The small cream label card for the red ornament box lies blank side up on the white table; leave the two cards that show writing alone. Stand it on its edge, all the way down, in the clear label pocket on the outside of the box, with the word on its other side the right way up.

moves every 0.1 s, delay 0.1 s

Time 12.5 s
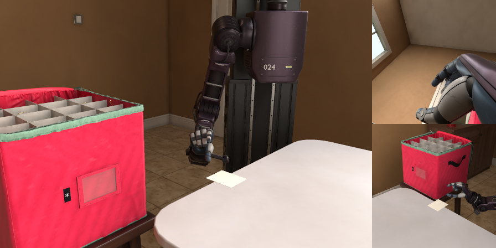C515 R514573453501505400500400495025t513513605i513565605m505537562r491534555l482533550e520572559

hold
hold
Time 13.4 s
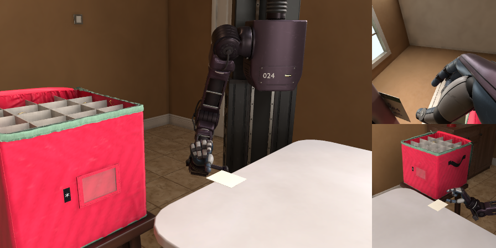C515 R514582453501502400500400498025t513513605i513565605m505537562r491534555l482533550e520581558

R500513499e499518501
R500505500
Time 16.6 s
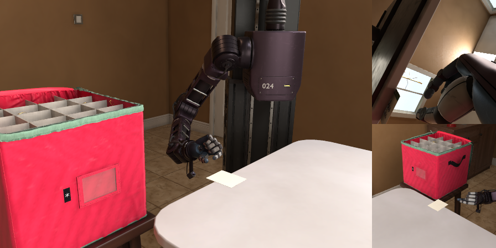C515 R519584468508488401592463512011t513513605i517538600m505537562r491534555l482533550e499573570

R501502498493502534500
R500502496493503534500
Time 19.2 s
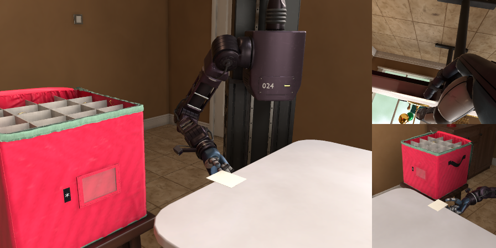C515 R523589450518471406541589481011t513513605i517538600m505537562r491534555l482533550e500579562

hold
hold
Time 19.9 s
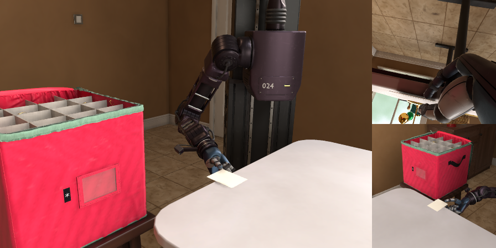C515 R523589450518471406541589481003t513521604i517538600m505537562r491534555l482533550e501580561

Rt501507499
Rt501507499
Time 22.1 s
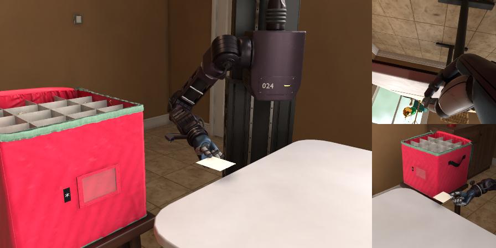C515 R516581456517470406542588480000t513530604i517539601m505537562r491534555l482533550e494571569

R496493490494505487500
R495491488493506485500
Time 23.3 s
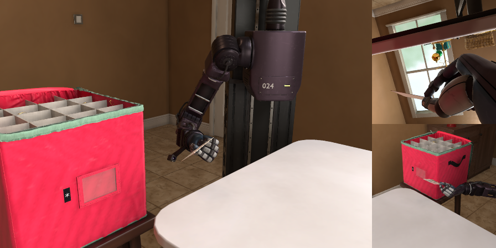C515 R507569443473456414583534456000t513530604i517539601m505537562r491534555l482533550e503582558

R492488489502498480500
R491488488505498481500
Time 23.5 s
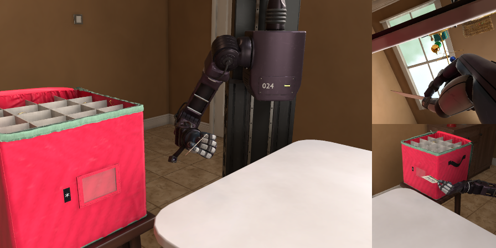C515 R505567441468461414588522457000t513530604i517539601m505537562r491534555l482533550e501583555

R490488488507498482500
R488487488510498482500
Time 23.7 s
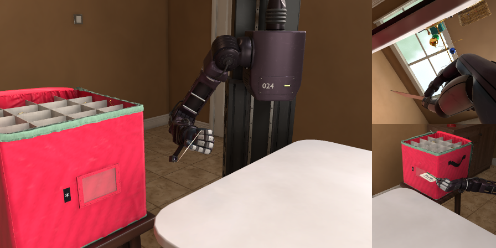C515 R502565438465469412591512459000t513530604i517539601m505537562r491534555l482533550e496581553

R487487488512499483500
R487487487514502486500
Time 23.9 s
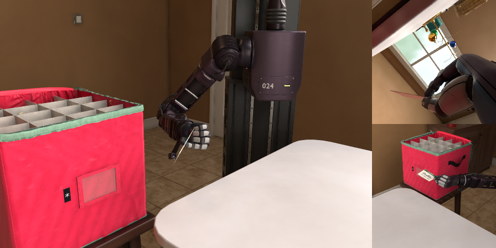C515 R500563436463480410592503461000t513530604i517539601m505537562r491534555l482533550e485574551

R486489487515504489500
R486489486516507491500
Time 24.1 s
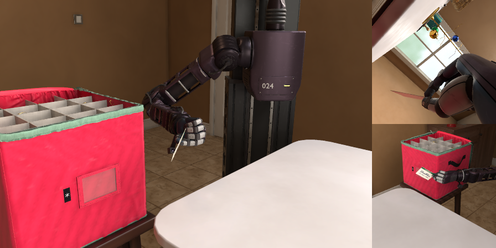C515 R497561433460492409591498460000t513530604i517539601m505537562r491534555l482533550e473563546

R485490486517509493500
R486491486516512496500
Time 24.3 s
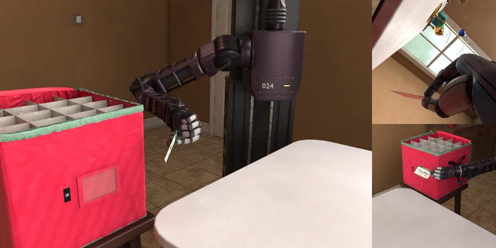C515 R493559430455505411589497455000t513530604i517539601m505537562r491534555l482533550e463550540

R486491486515514497500
R486492486514515498500e491441459
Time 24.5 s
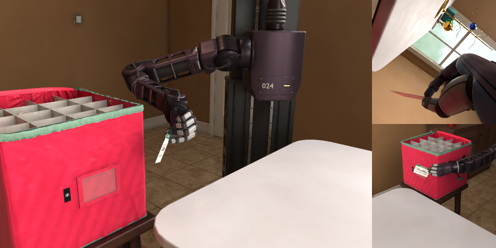C515 R490558428448516416585500448000t513530604i517539601m505537562r491534555l482533550e458537533

R486492487513516498500e497432456
R486493487512517499500e505433455
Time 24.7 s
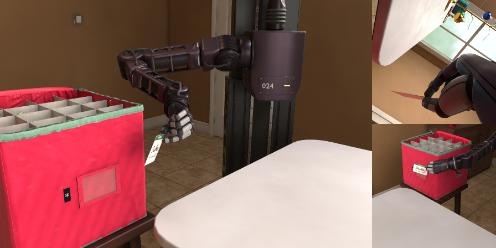C515 R486557425440524423579504439000t513530604i517539601m505537562r491534555l482533550e456526525

R486493487511518500500e512442457
R487494486510518500500
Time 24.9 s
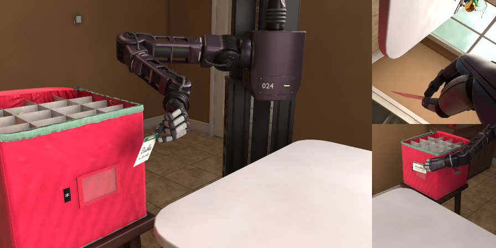C515 R483555423432531433572509431000t513530604i517539601m505537562r491534555l482533550e456512516

R487494487509519500500
R488494487509519501500
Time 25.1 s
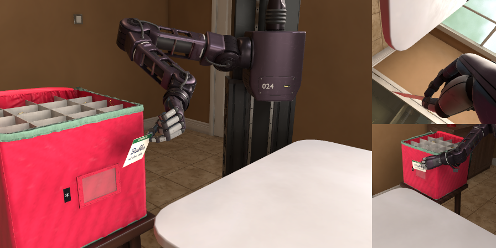C515 R480555421426534442565513425000t513530604i517539601m505537562r491534555l482533550e459502508

R488495487508519501500e525469465
R488495487507518501500
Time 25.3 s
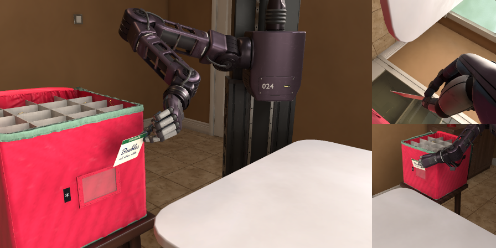C515 R477554419418537457552519417000t513530604i517539601m505537562r491534555l482533550e464496501

R490495489505517501500
R493496493504513501500
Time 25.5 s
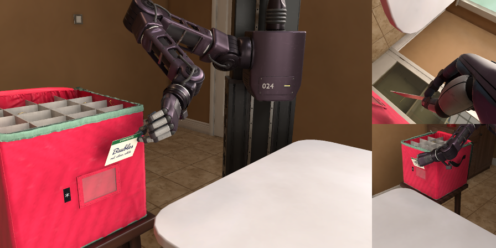C515 R474553416413538469541523412000t513530604i517539601m505537562r491534555l482533550e469490494

R496498495503508501500
R498499498
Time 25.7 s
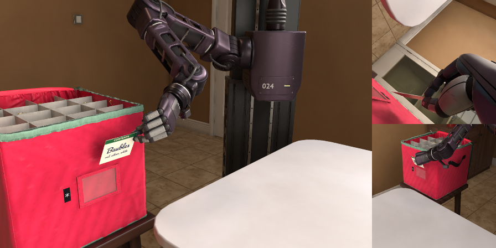C515 R473552415410539478533525409000t513530604i517539601m505537562r491534555l482533550e472488490

R500499500
hold
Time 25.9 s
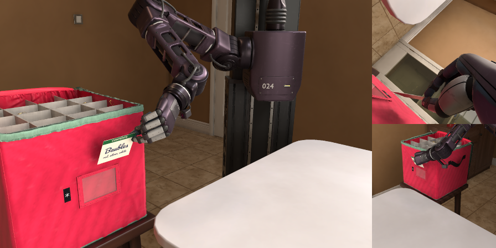C515 R472552415410539480532526409000t513530604i517539601m505537562r491534555l482533550e474487489

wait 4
R500498501
hold
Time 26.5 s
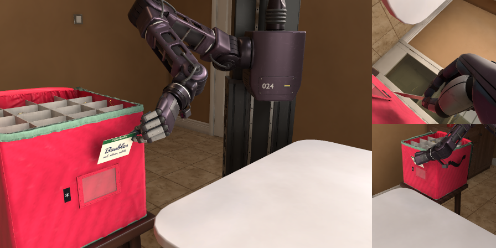C515 R472552415410539480532526409000t513530604i517539601m505537562r491534555l482533550e473487489

hold
R501500501
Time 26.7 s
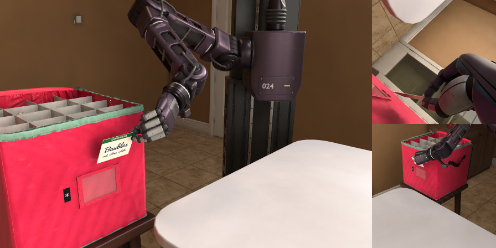C515 R472552415410539480532526409000t513530604i517539601m505537562r491534555l482533550e473487489

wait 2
R499501501500501500500
R496502501
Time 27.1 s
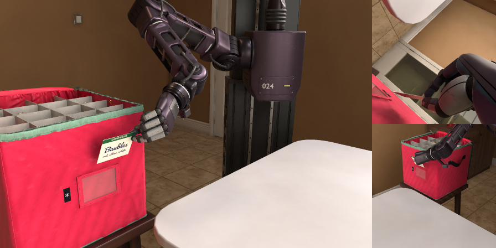C515 R472552415410539480532526409000t513530604i517539601m505537562r491534555l482533550e473487489

R492505502499500499500
R488507502499500498500
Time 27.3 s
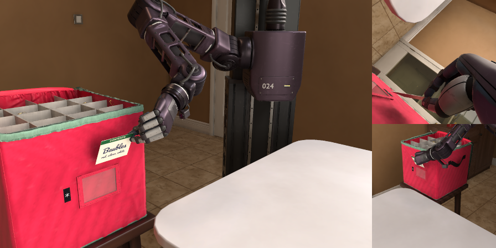C515 R471553415410539480531526409000t513530604i517539601m505537562r491534555l482533550e473488489

R486509503498500498500
R486509502
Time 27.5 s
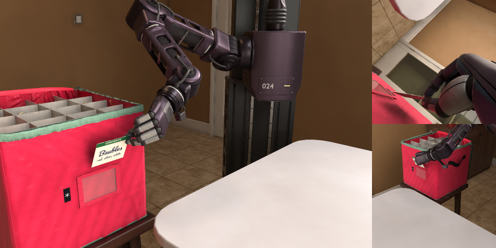C515 R468555416411540480532525408000t513530604i517539601m505537562r491534555l482533550e471489491

R490507502499500499500
R494504501
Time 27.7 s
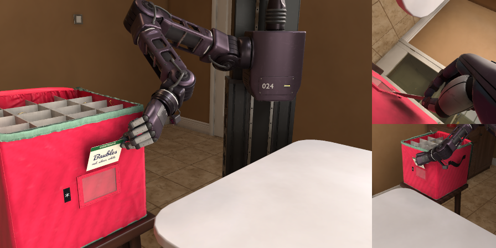C515 R465557416411540479532524408000t513530604i517539601m505537562r491534555l482533550e470491492

R497501501
hold
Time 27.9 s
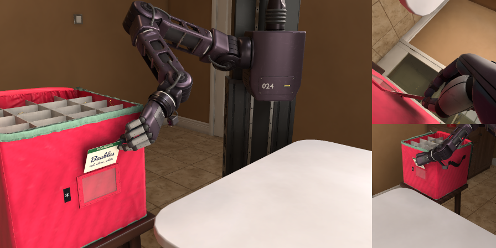C515 R464557416411541480532523408000t513530604i517539601m505537562r491534555l482533550e469492493

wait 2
R500501502
R499502503500500499500
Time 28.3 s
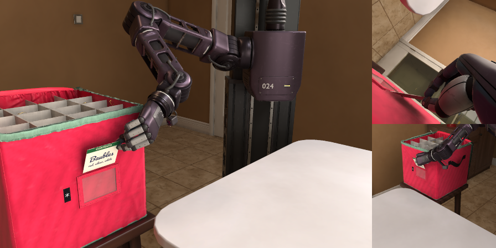C515 R464557416411541480532523408000t513530604i517539601m505537562r491534555l482533550e469492493

R498502503
R499501502
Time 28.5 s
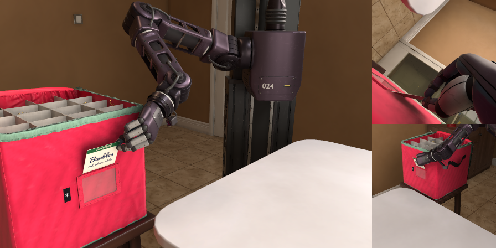C515 R463558417411541480532523408000t513530604i517539601m505537562r491534555l482533550e468493494

R500501502
R500502502
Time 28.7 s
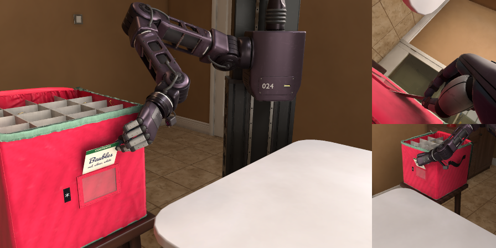C515 R463558417412542480532523408000t513530604i517539601m505537562r491534555l482533550e468493494

R499501502
R498500503
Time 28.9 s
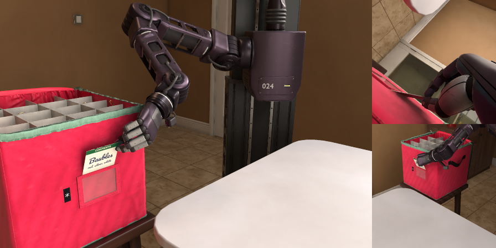C515 R463559417412542480532523408000t513530604i517539601m505537562r491534555l482533550e467493494

R499500503
R499500502
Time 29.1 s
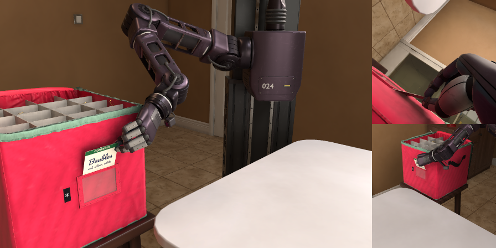C515 R462559418412542480532523408000t513530604i517539601m505537562r491534555l482533550e467494495

R499501502
hold
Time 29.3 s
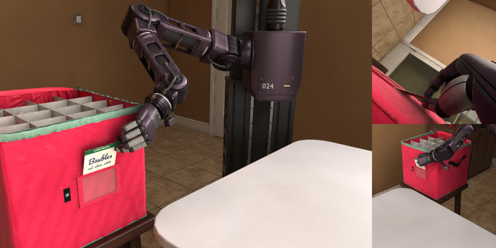C515 R462559418412542479532523408000t513530604i517539601m505537562r491534555l482533550e467494495

hold
hold
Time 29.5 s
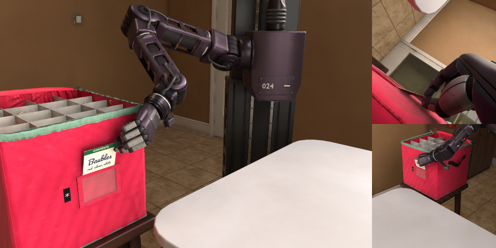C515 R461559418412542480532523408000t513530604i517539601m505537562r491534555l482533550e467494496

Rt499500500i500505502
Rt499500500i500502500
Rt500501500i499502500
